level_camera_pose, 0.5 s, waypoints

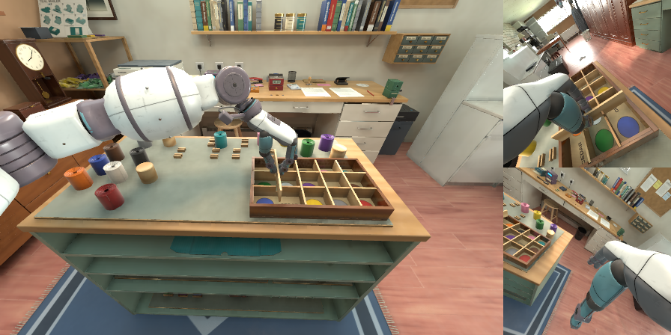R 579 95 210, 0 100 0, 7 0 100, 119, tips 21 -14 152, 30 130 154, 6 130 155. L 76 334 431, 6 100 -4, -100 6 8, 0, tips 21 -47 153, 29 -68 154, 6 -67 155. Base. Head 4 38. Camera 431, 0 61 79, 100 0 0
R645524302500600500507500600119t500500500i500500500m500500500 L519583358506600496400506508000t500500500i500500500m500500500 B500500500 E500500

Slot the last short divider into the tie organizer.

L519585358506600496401506509000t500489497i500506498m500504499 E499500
